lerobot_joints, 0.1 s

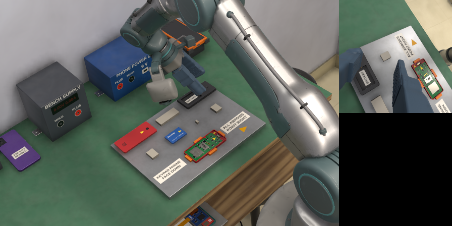R joints 15 56 78 -26 72 -38, 550 -243 118, -47 -31 -83, -59 80 4, 57. Torso joints 262. Camera -179 618 1173, 50 -50 -71, -77 -64 -9
{"j1.pos": 14.7, "j2.pos": 56.3, "j3.pos": 78.2, "j4.pos": -26.0, "j5.pos": 71.7, "j6.pos": -37.6, "grip.pos": 63, "t1.pos": 262.3}

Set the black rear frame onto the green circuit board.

{"j1.pos": 11.6, "j2.pos": 57.7, "j3.pos": 79.2, "j4.pos": -38.2, "j5.pos": 72.4, "j6.pos": -41.2, "grip.pos": 63, "t1.pos": 262.3}
